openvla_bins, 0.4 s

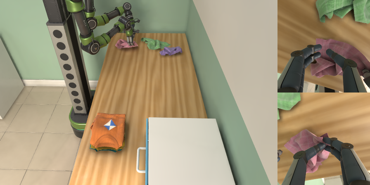R -59 -413 1796, 15 73 66, -22 68 -70, 0, tips 0 -4 141, 12 6 145, -12 7 145. L -52 -515 1911, 12 73 67, 35 60 -72, 12, tips 0 15 145, 12 -14 146, -12 -14 146. Base. Camera 1765, -1 -74 -67

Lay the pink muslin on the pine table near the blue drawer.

128 128 128 128 128 128 0 128 128 128 128 128 128 128 128 128 133 139 131 130 118 139 77 128 133 128 128 126 128 128 125 128 128 128 128
